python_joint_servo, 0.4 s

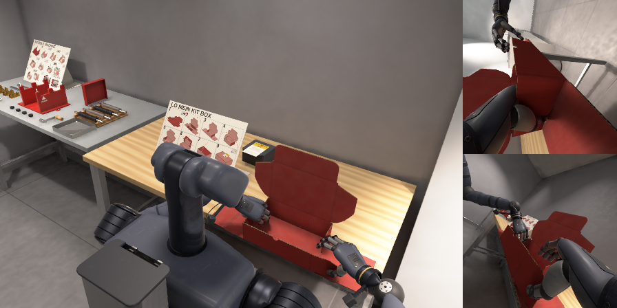R joints 2 54 -8 115 117 -40 -61, 474 -184 868, 35 61 -71, 36 62 70, 66, tips 15 6 125, 21 88 126, 4 87 125, -12 88 122, -28 90 109. L joints 36 35 -37 108 60 -60 -64, 573 97 820, 65 -5 -76, 7 100 0, 0, tips 15 -41 124, 21 -54 125, 4 -54 125, -13 -53 121, -28 -52 110. Torso joints 581. Base. Camera -378 -363 1696, 74 46 -50, 54 -84 2
right.servo_j([0.040, 0.940, -0.134, 2.015, 2.043, -0.693, -1.069])
right.gripper.move(0.066)
right.move_thumb(0.015, 0.006, 0.125)
right.move_index(0.021, 0.088, 0.126)
right.move_middle(0.004, 0.087, 0.125)
right.move_ring(-0.012, 0.088, 0.122)
right.move_little(-0.028, 0.090, 0.109)
left.servo_j([0.637, 0.605, -0.649, 1.880, 1.043, -1.056, -1.118])
left.gripper.move(0.000)
left.move_thumb(0.015, -0.041, 0.124)
left.move_index(0.021, -0.054, 0.125)
left.move_middle(0.004, -0.054, 0.125)
left.move_ring(-0.013, -0.053, 0.121)
left.move_little(-0.028, -0.052, 0.110)
torso.move(0.581)
base.move(0.000, 0.000, 0.000)

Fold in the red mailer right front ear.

right.servo_j([0.313, 0.879, -0.304, 1.870, 1.996, -0.832, -1.014])
right.gripper.move(0.065)
right.move_thumb(0.015, 0.007, 0.125)
right.move_index(0.021, 0.087, 0.125)
right.move_middle(0.004, 0.088, 0.125)
right.move_little(-0.028, 0.091, 0.109)
left.servo_j([0.617, 0.606, -0.652, 1.869, 1.032, -1.026, -1.143])
left.move_thumb(0.017, -0.061, 0.116)
left.move_index(0.020, -0.044, 0.121)
left.move_middle(0.004, -0.049, 0.123)
left.move_ring(-0.012, -0.051, 0.120)
left.move_little(-0.028, -0.050, 0.109)
torso.move(0.580)
